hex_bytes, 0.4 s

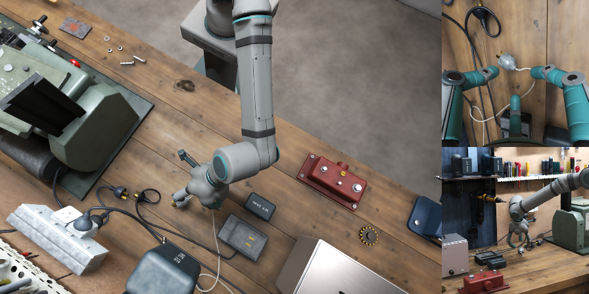R -77 779 70, -38 91 -15, 85 41 33, 64, tips 0 -43 179, 35 21 179, -35 20 179. Camera 867, 0 96 27, 100 0 0

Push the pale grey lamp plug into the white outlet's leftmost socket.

8037EE82E94681281CA7D800800800800800800800800800
